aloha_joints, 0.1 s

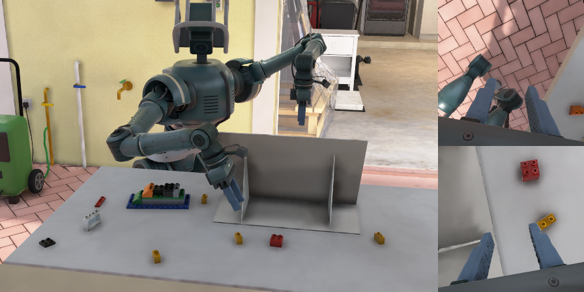R joints 56 66 -41 87 -98 80 -17, 542 -419 89, 40 21 -89, 49 -87 2, 47. L joints 125 39 -108 113 -63 85 -75, 388 139 173, 0 0 -100, 61 -80 0, 40. Torso joints 223. Base. Camera 1402 -1508 737, -61 72 -33, 76 65 1
[2.181, 0.685, -1.884, 1.966, -1.103, 1.483, -1.305, 0.36, 0.985, 1.160, -0.721, 1.517, -1.703, 1.396, -0.289, 0.43, 0.223, 0.000, 0.000, 0.000]

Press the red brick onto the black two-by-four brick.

[2.181, 0.685, -1.884, 1.966, -1.103, 1.483, -1.305, 0.36, 1.050, 1.019, -0.730, 1.334, -1.769, 1.340, -0.341, 0.43, 0.223, 0.000, 0.000, 0.000]
